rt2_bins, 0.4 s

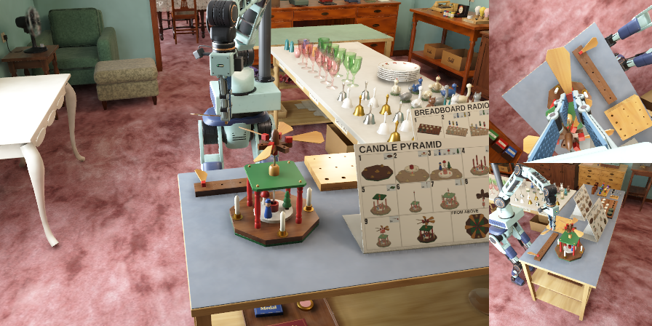R 582 -123 327, 0 0 -100, -93 36 0, 13. Base. Camera 1824 -276 794, -88 14 -45, 17 99 -2

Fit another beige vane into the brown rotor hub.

0 181 173 131 128 128 188 242 128 128 128
